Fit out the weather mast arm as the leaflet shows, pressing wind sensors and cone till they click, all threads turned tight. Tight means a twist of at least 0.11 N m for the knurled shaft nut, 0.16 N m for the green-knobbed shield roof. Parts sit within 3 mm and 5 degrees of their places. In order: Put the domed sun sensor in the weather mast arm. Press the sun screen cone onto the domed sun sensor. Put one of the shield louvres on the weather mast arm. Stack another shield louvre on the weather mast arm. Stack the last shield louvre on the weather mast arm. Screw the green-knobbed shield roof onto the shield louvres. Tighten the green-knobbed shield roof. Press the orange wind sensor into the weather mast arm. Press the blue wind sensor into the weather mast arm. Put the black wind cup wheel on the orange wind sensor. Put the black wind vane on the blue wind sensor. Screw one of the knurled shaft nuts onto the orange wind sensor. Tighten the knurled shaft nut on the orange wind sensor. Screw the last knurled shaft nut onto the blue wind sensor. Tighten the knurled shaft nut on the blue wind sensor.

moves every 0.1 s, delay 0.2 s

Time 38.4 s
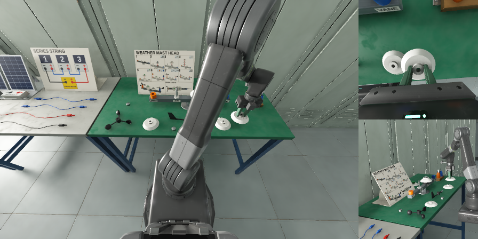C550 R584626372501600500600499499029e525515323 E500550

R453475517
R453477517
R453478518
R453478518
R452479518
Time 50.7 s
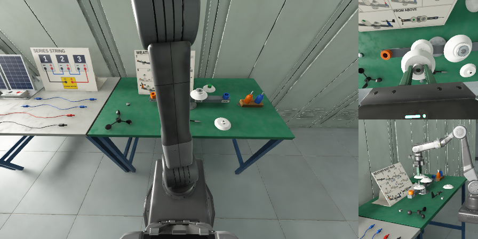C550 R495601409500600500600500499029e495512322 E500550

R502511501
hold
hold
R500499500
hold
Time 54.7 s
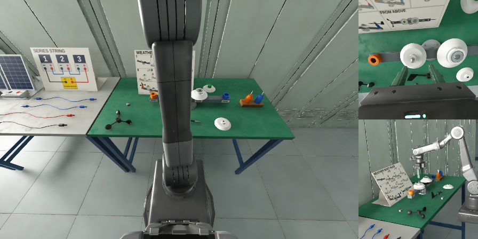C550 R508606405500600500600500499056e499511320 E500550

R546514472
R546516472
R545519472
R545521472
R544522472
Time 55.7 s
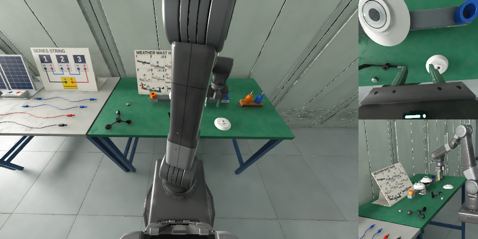C550 R553625378500600500600500499056e512511317 E500550

R528522483
R520518488
R511513493
R505509496
hold
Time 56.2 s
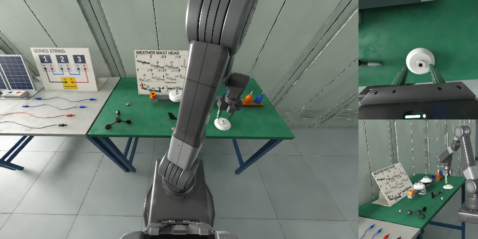C550 R569637368500600500600500499056e521514322 E500550

hold
R499499500
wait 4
R498500499
hold
hold
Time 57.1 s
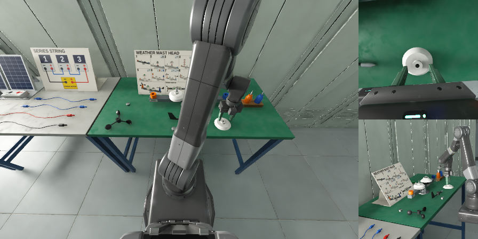C550 R569638368500600500600500499056e521514323 E500550

hold
R499502500
R499505500
R499509500
R499512500
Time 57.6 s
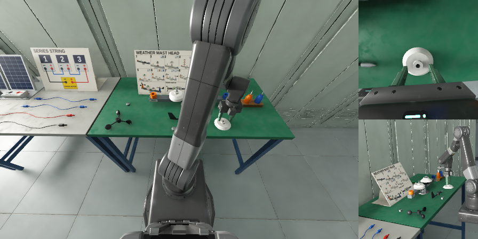C550 R569639368500600500600500499056e522514324 E500550

R499511500
R499507499
hold
hold
hold
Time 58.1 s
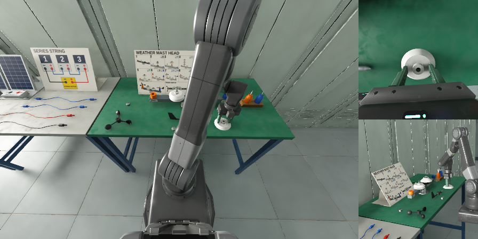C550 R568644368500600500600500499056e523516327 E500550

R500499500500500500460
R500499500500500500460
R499500500500500500460
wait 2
R500499499501500500463
hold
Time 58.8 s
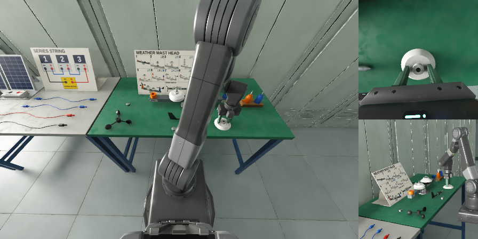C550 R569644368500600500600500499029e523516327 E500550

R499499499500500500500
hold
hold
hold
hold
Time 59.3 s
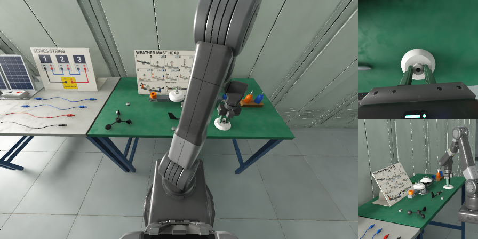C550 R568644368500600500600500499029e523516327 E500550

hold
R500495500
R499489500
R498479500
R496470501
R490461505
R484456509
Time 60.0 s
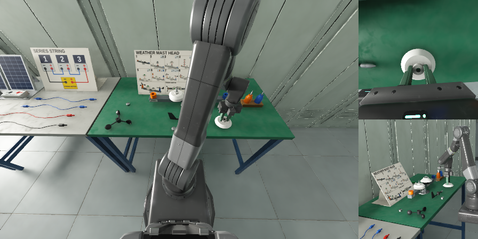C550 R568636368500600500600500499029e520513321 E500550

R476456514
R470461517
R464467520
R461471523
R459476524
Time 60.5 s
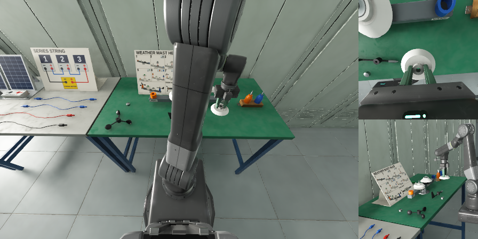C550 R555615376501600500600499499029e509509310 E500550

R458480525
R456484526
R455487527
R455490527
R455492527
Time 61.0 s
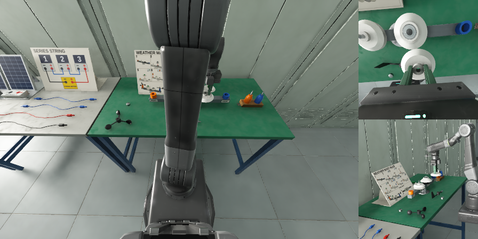C550 R530604391501600500600499499029e504509310 E500550

R454495527
R454498527
R457500526
R461502524
R468505519
